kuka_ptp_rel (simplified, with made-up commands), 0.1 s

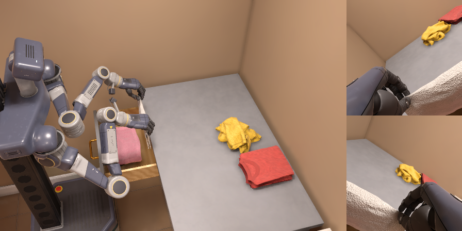R joints 22 57 -61 121 16 -105 59, 481 -62 953, 28 9 -96, 96 -4 27, 0, tips 17 45 121, 20 61 126, 4 58 124, -13 54 122, -27 56 109. L joints -70 89 83 125 -47 -69 -60, 484 150 953, 27 -6 -96, -96 0 -27, 0, tips 16 -45 121, 20 -60 126, 3 -59 125, -13 -53 122, -28 -56 109. Torso joints 477. Base. Camera 336 -1128 2180, 17 66 -73, 97 -25 0

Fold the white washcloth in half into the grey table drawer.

R: PTP_REL {A1 -0.26, A2 -1.83, A3 -3.15, A4 0.48, A5 -3.60, A6 0.97, A7 1.60}
L: PTP_REL {A1 0.16, A2 -2.04, A3 3.18, A4 1.96, A5 5.50, A6 -0.29, A7 -2.62}
